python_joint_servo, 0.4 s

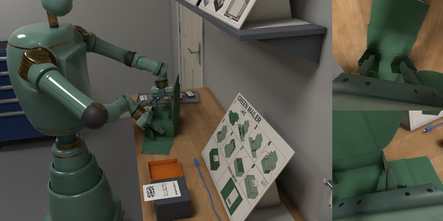R joints 65 30 -98 109 38 -97 -53, 502 -106 38, 74 -5 -67, -6 -100 1, 2. L joints 62 25 -68 88 93 -104 -6, 503 100 48, 7 -13 -99, 99 -7 8, 71. Torso joints 371. Base. Camera 641 -1318 735, -8 89 -44, 100 7 -5
right.servo_j([1.136, 0.518, -1.713, 1.900, 0.655, -1.689, -0.930])
right.gripper.move(0.002)
left.servo_j([1.074, 0.440, -1.181, 1.534, 1.623, -1.811, -0.113])
left.gripper.move(0.071)
torso.move(0.371)
base.move(0.000, 0.000, 0.000)

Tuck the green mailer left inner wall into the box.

right.servo_j([1.136, 0.512, -1.714, 1.887, 0.671, -1.690, -0.937])
right.gripper.move(0.000)
left.servo_j([1.082, 0.379, -1.199, 1.512, 1.602, -1.808, -0.074])
left.gripper.move(0.094)
